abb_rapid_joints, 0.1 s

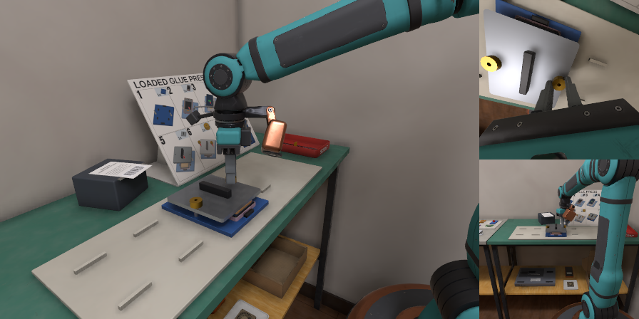R joints -7 -5 115 0 69 165, 586 66 60, 0 0 -100, 39 -92 0, 23. Camera 320 574 321, 40 -84 -36, -90 -43 -1
MoveAbsJ [-7.2,-4.5,115.2,-0.1,69.1,164.6], vmax, fine, tool0;
g_MoveTo 23.1;

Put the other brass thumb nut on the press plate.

MoveAbsJ [-7.2,-4.5,115.1,-0.1,69.2,159.3], vmax, fine, tool0;
g_MoveTo 13.7;
